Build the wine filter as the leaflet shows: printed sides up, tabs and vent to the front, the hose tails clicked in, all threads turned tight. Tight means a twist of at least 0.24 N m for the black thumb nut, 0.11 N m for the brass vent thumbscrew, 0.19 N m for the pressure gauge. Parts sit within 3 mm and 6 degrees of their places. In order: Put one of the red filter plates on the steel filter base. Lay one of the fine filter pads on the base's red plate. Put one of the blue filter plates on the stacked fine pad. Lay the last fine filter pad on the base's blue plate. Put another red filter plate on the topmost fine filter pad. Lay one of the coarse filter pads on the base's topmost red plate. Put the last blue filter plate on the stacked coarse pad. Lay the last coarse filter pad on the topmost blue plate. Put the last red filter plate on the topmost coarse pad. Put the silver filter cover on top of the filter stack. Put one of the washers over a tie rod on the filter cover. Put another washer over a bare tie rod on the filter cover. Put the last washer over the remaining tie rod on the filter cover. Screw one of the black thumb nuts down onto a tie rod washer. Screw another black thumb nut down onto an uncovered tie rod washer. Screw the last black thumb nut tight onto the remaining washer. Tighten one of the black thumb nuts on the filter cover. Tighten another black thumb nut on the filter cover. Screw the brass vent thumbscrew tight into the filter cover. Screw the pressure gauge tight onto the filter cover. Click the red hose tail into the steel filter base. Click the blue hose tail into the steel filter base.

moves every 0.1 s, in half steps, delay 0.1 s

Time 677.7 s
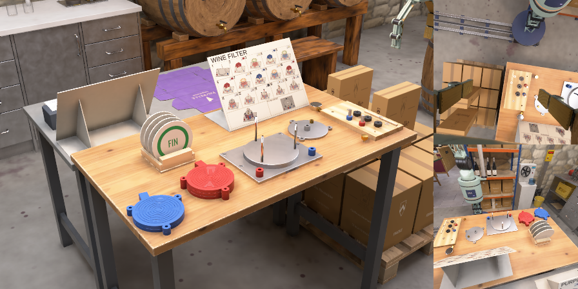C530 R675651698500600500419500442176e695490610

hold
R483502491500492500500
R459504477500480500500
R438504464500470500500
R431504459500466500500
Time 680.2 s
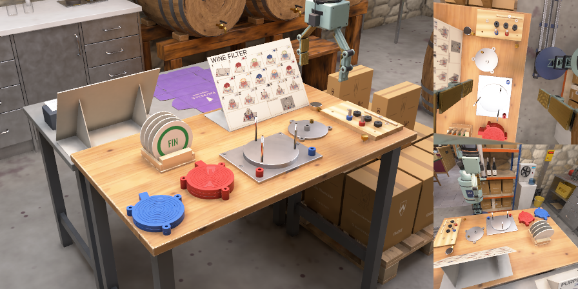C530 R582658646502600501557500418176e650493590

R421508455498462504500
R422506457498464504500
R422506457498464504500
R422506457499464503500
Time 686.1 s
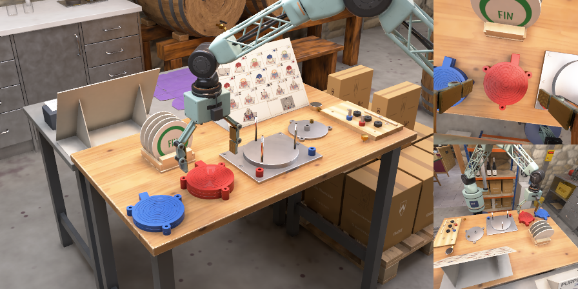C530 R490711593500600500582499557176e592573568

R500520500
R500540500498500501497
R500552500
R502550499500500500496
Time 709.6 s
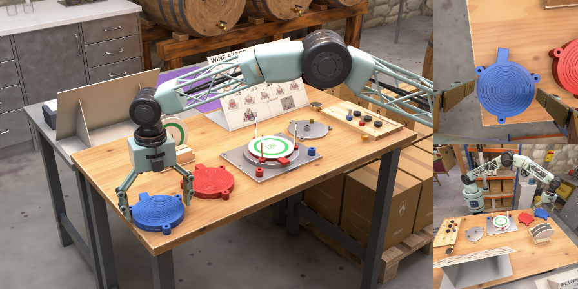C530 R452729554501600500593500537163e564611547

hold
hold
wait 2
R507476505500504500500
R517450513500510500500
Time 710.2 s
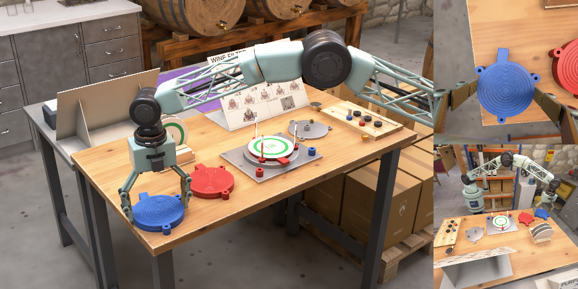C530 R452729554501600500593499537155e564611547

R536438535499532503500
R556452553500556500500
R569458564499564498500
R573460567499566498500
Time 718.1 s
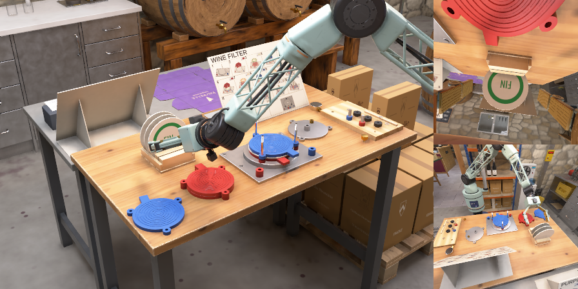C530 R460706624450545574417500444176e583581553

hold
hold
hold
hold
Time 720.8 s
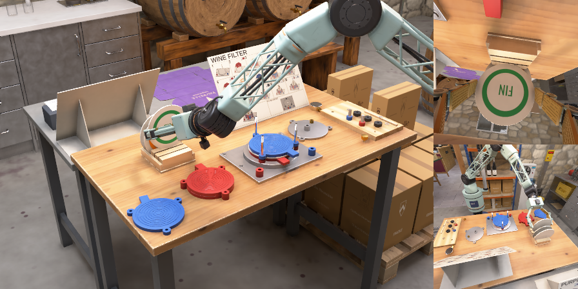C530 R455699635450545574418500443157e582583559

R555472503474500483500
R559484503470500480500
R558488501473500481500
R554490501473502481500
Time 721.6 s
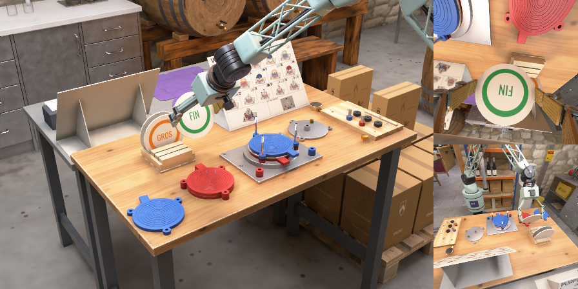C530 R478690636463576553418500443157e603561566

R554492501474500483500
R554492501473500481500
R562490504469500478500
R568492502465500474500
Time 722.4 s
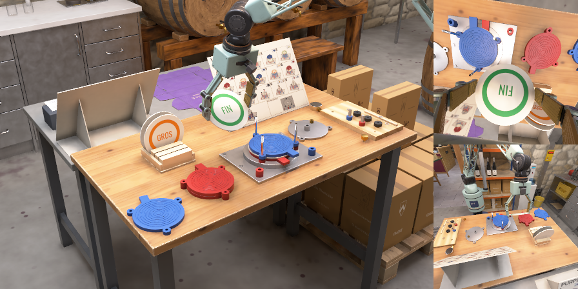C530 R507686636488598516418500443157e615555579

R594520504460500470500
R599524503455500466500
R599522503451500463500
R596524503450500464500
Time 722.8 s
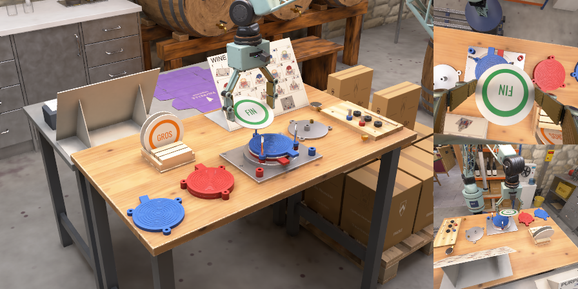C530 R528689637508599488418500443157e616559591

R583528503459500468500
R552534502474500478500
R525532500
R512520500497498495500
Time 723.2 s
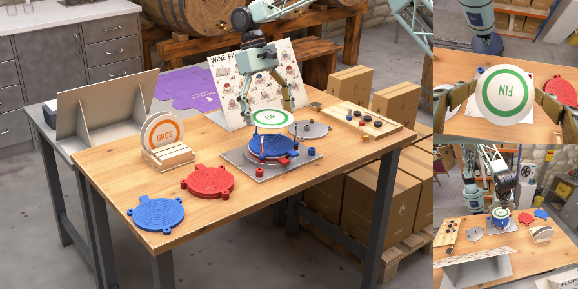C530 R542695637523590464418499443157e612570606

R504504500
hold
hold
hold
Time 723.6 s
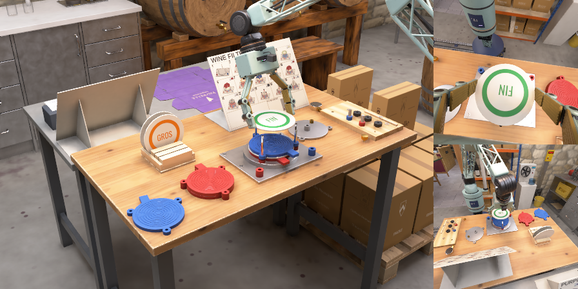C530 R543696637525590464418500443157e611572607

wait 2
R500530500
R502562499
R502580499
R502574499
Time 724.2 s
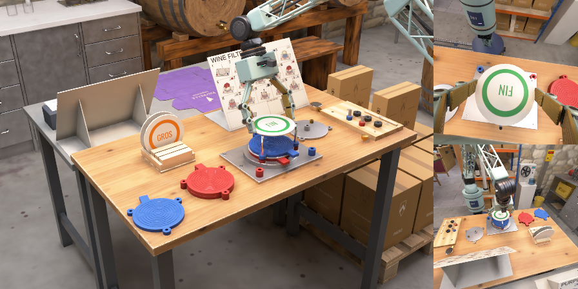C530 R543703637525590464418500443157e609574608

R498556501
R500538500
R500526500
R500520500
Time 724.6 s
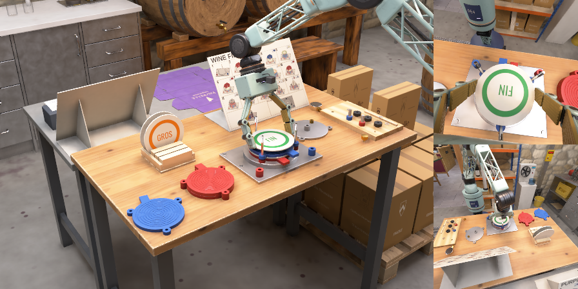C530 R543716637526589463418500443157e605580611

R500510500
hold
hold
R500504500500500500518
hold
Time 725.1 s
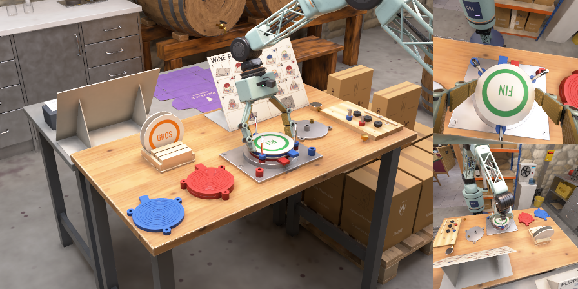C530 R543719637525590464418500443157e605580611

hold
hold
hold
R500498500
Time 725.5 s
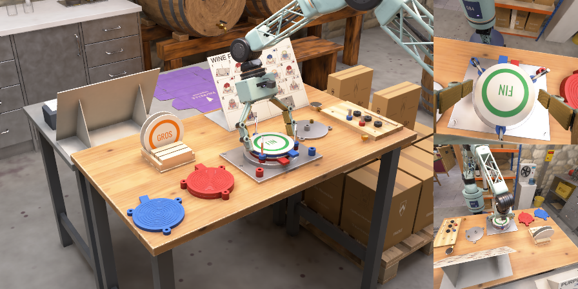C530 R543719637525590464418500443176e605581611

hold
hold
R500464500
R500426500
R500402500
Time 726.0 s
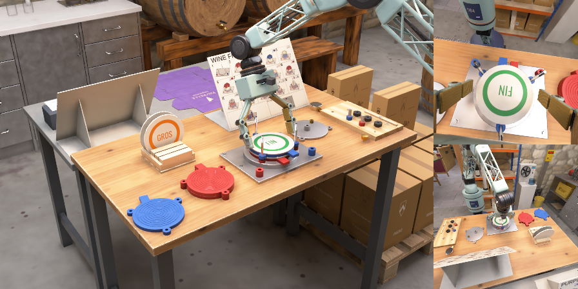C530 R543714637525590464418500443176e606579611

R497406499
R493424492498492501500
R485446486497482506500
R477472481494466513500
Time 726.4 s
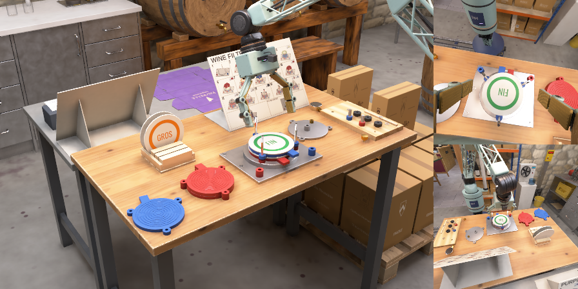C530 R541694636524591466422497438176e611570605

R474484478492454518500
R471490477493450520500
R473490476494450522500
R469492474494452522500
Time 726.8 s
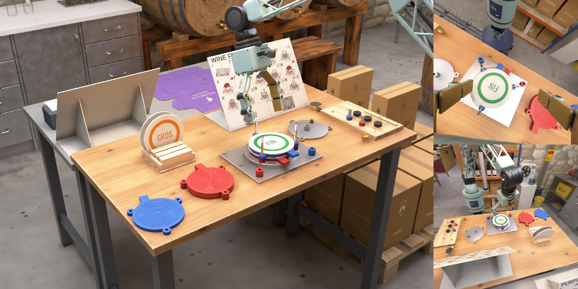C530 R536691631523592469448485416176e610569601

R465492471495452519500
R465496471497450518500
R468498472498450520500
R468500472496450521500
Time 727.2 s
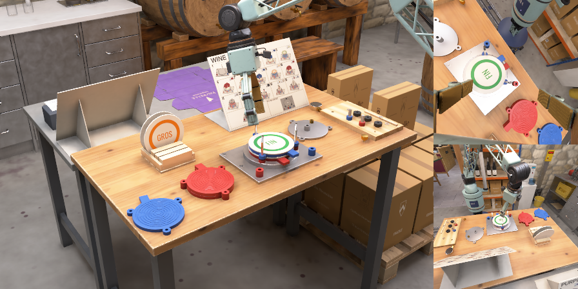C530 R529690625520594474487476404176e609567595

R469504474497452518500
R469510474497458515500
R472512475498464513500
R472516479499460514500
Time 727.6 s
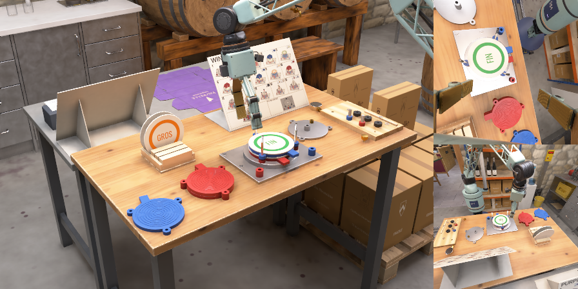C530 R522691619517596478525474407176e607566590

R474518478497454515500
R473520476498450517500
R470524476500448516500
R468526472500448516500
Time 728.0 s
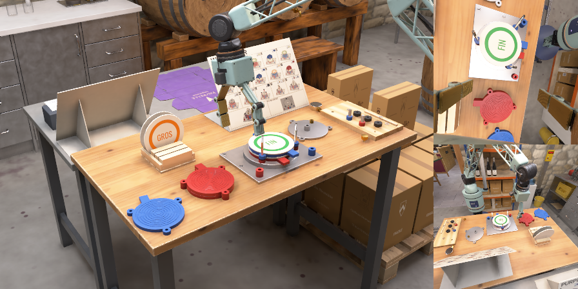C530 R516696614514597482560477423176e604567586

R466526473502448515500
R469524474501448513500
R467524470502446512500
R466526473502446512500
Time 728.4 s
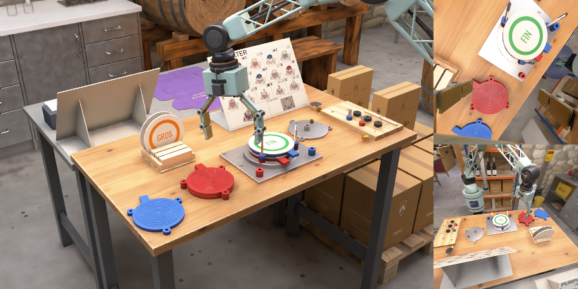C530 R507702608510599488591486460176e599569580

R467524470502448512500
R466526473502448512500
R465528471502446512500
R466526473504446511500
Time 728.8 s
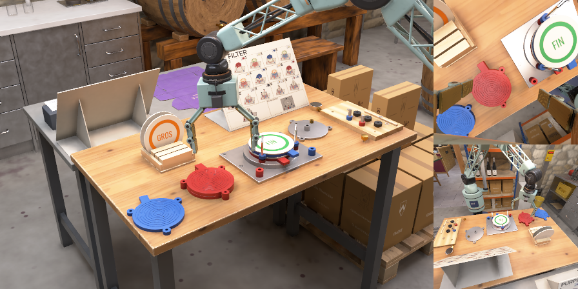C530 R501707602507599492600493496176e596571576

R470522476505448509500
R469522474505448509500
R469524474505448509500
R474520478505456509500
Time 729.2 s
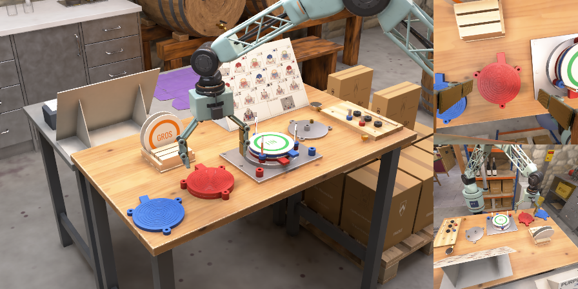C530 R494713596503600497593498538176e592574571

R480516481504466507500
R490510490502482503500
hold
hold
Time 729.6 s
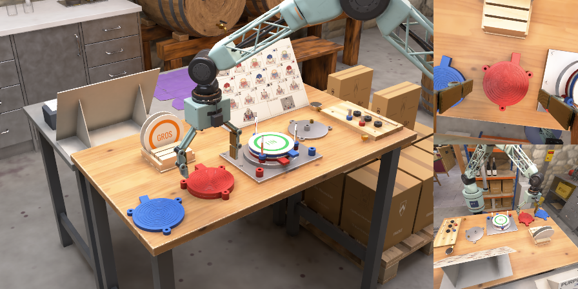C530 R490716593501600500582499557176e590575568

R500498500
hold
hold
hold
R500528500
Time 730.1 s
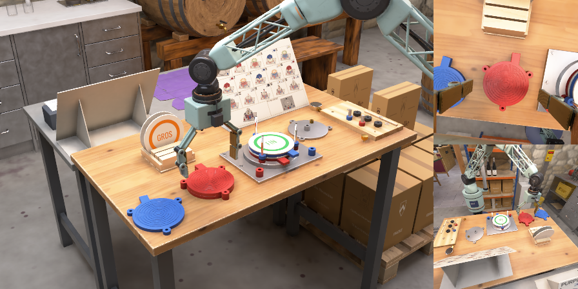C530 R490716593500600500583500556176e590575568

R498554501500500500496
R499564503
R501548502
R500528500
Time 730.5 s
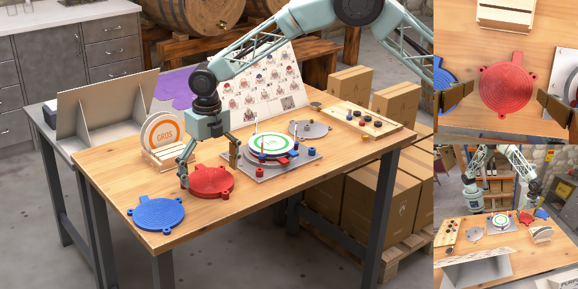C530 R490726593501600500583499556172e587579569

hold
hold
R500500500501500502468
hold
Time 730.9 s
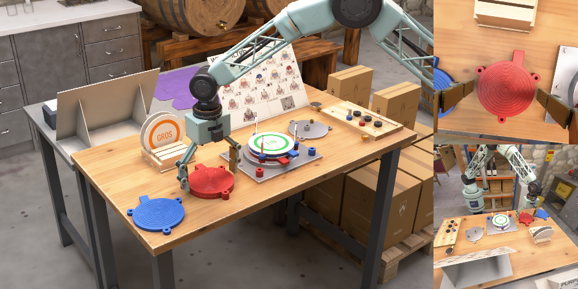C530 R490729593500600500583500556172e586580569

hold
hold
hold
hold
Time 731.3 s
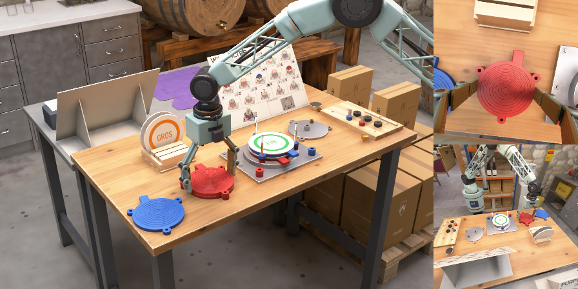C530 R490729593500600500583500556155e586580569

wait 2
R505466504500504500500
R512434509500514500500
R524416518498536501500
R532424528497558499500
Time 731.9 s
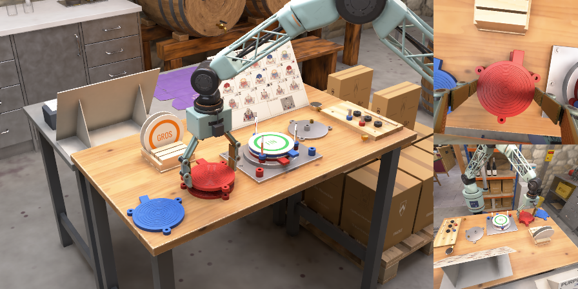C530 R491721594499600501585500552155e590576569

R537426532498568497500
R536426530498568497500
R537430532501564497500
R540432534501560497500
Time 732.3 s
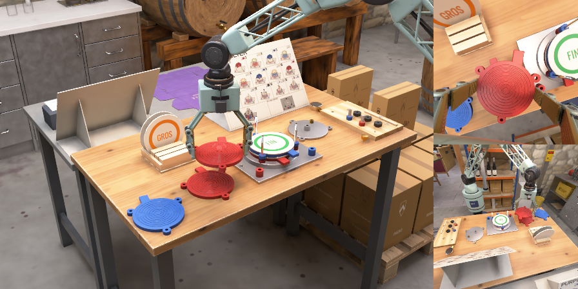C530 R498705601499600499600501505155e600566571

R539450533501562497500
R539474533501564497500
R539492533501566497500
R540496534499566498500
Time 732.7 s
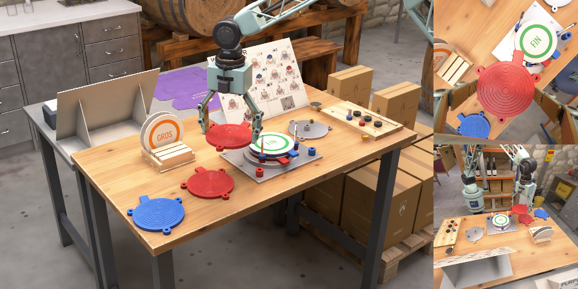C530 R507694608499600500590501457155e609558573

R540498534499568498500
R543500535499568498500
R543500535501568497500
R544500537501568497500
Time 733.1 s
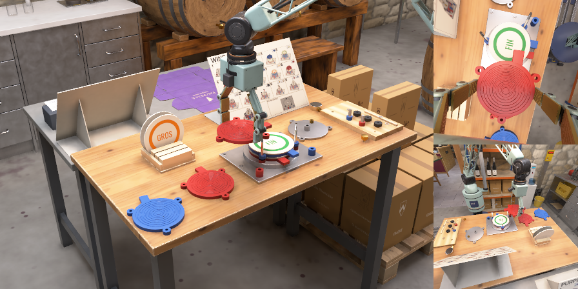C530 R517694615499600499555500417155e614555577

R540500534501566497500
R539500533502566499500
R539500533502568499500
R542500533499568498500
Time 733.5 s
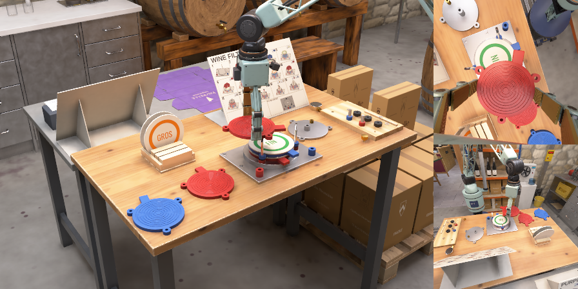C530 R526695623499600500504500400155e620552580

R541500536499568498500
R540500534499568498500
R539500533502566499500
R538500531502564499500
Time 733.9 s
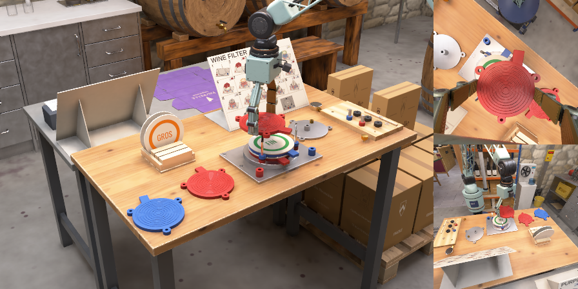C530 R535695631499600499452499412155e625550584

R534500527501556497500
R525498520501542497500
R513500511501522497500
hold
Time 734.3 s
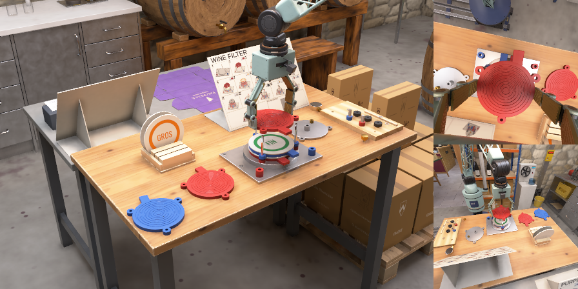C530 R542695637499600499420499441155e629548587

hold
R499498498500500500500
hold
hold
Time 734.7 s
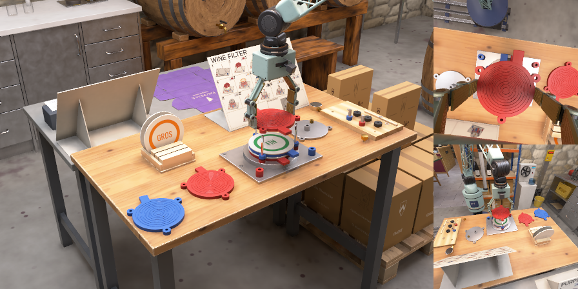C530 R543695637500600500418500443155e629548587

hold
R500512500
R500526500500502500500
R500530500
R500526500
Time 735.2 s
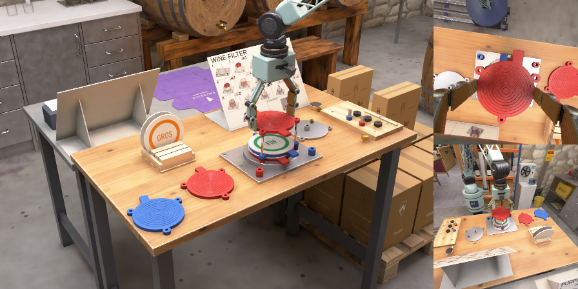C530 R543699637500600500418500443155e628549587

R500540500
R500558500
R500558500
R502544499
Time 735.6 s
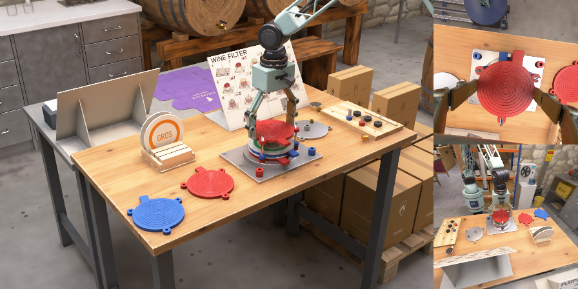C530 R543708637500600500417500444155e624553590

R500530500
R500522500
hold
R502502499
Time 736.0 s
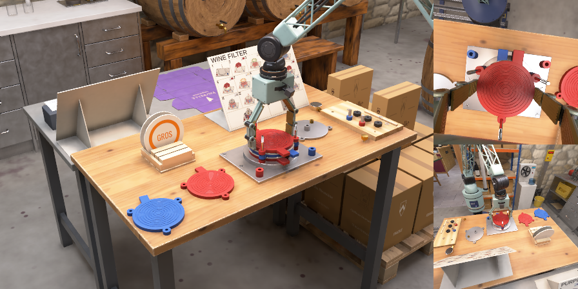C530 R543716637500600500417500444155e621555592

hold
hold
R499504498500500500521
hold
hold
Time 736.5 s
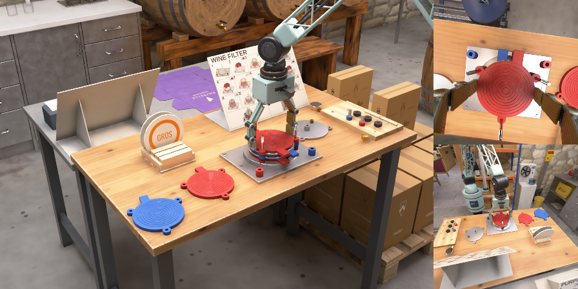C530 R543716637500600500417500444155e621556592

hold
hold
hold
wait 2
R501464502
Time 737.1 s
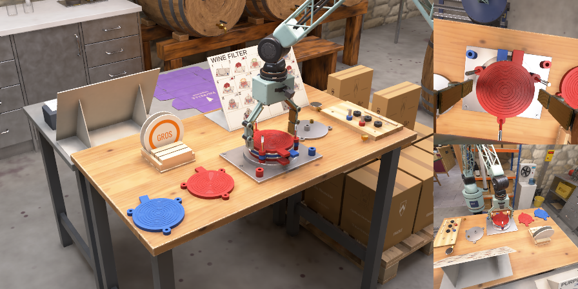C530 R543717637500600500417500444176e620556592

R500428500
R497408499
R488418500502500499500
R468440497509500504500
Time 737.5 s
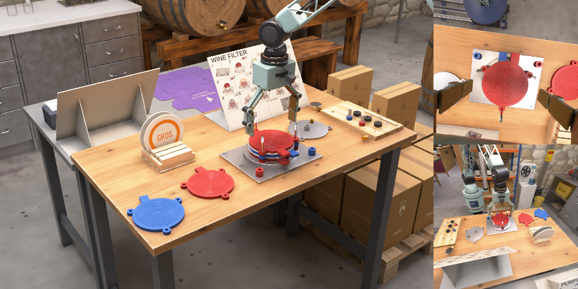C530 R542702637499600500417500444176e626550588

R444464495518500511500
R418486494526500517500
R401496492531500522500
R393500490534500524500
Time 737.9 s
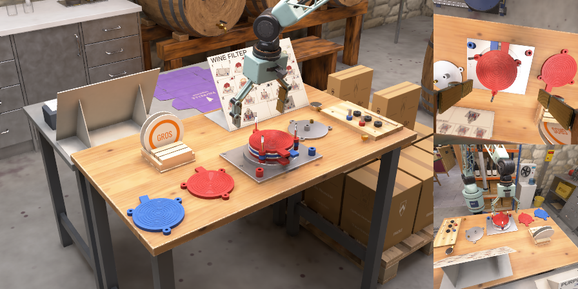C530 R529695636490598514417500444176e627548581

R393500490535498526500
R406496489533498525500
R423498491529498523500
R433500492525498520500
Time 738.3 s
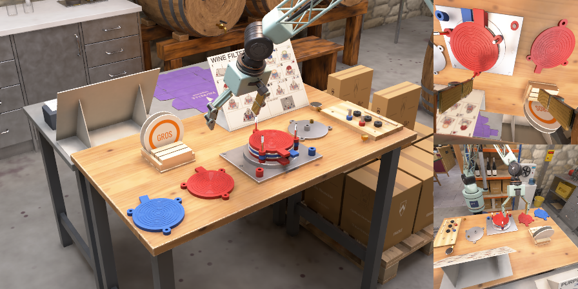C530 R507694635476590536417501444176e619550572

R443502493517498513500
R449506495512500509500
R447510496516500512500
R441516494521498516500
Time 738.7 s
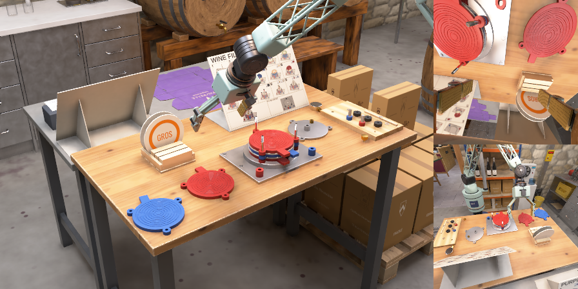C530 R493696633469582548417501444176e611555567

R440516495524498518500
R434520494524500518500
R426520492524500518500
R419522491527498519500
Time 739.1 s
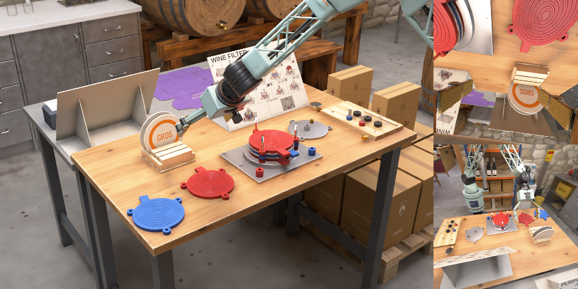C530 R481699632461571558417500444176e603561564

R410526492532498523500
R404528490533498525500
R414524491529498523500
R442514492523498517500
